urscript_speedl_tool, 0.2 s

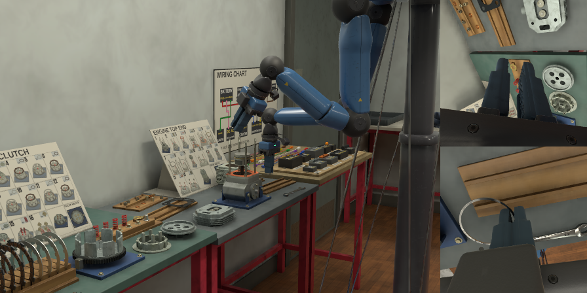R 203 481 2275, -1 100 0, 60 0 80, 4. L 55 232 1789, -46 84 29, 41 49 -77, 15. Base. Camera 1349, 0 17 99, 100 0 0

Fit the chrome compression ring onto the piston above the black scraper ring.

speedl(in_tool([-0.085, -0.026, -0.161, -0.01, 0.01, 0.16]), a=5) # right
rq_move(255) # right
speedl(in_tool([0.197, -0.124, 0.075, 0.75, 0.97, -0.49]), a=5) # left
rq_move(215) # left
set_base([0.000, 0.000, 0.00])
